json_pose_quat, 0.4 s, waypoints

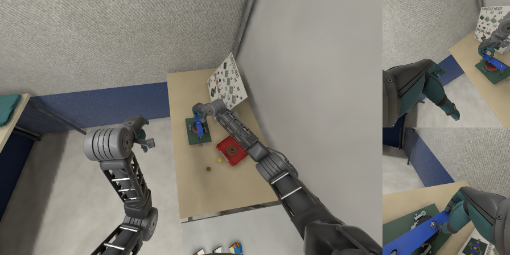R 654 -116 133, 0 0 -100, 85 53 0, 22, tips 15 20 124, 15 69 125, 7 43 74, -10 40 66. L 450 141 379, 0 0 -100, -100 0 0, 96, tips 15 12 123, 21 -106 124, 4 -106 125, -13 -107 122. Base. Head -9 63. Camera 222 -9 846, 45 -7 -89, -15 -99 0
{"right": {"position": [0.654, -0.116, 0.133], "rotation": [0.001, 0.485, 0.875, 0.001], "gripper": 0.022, "thumb": [0.015, 0.020, 0.124], "index": [0.015, 0.069, 0.125], "middle": [0.007, 0.043, 0.074], "ring": [-0.010, 0.040, 0.066]}, "left": {"position": [0.450, 0.141, 0.379], "rotation": [0.000, 0.707, -0.707, -0.001], "gripper": 0.096, "thumb": [0.015, 0.012, 0.123], "index": [0.021, -0.106, 0.124], "middle": [0.004, -0.106, 0.125], "ring": [-0.013, -0.107, 0.122]}, "base": [0.000, 0.000, 0.000], "head": [-0.150, 1.098]}

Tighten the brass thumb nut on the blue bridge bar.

{"right": {"position": [0.682, -0.121, 0.135], "rotation": [0.001, 0.484, 0.875, 0.001], "gripper": 0.024, "index": [0.015, 0.074, 0.126]}, "left": {"position": [0.451, 0.140, 0.380], "rotation": [0.000, 0.707, -0.707, 0.000]}, "head": [-0.150, 1.097]}
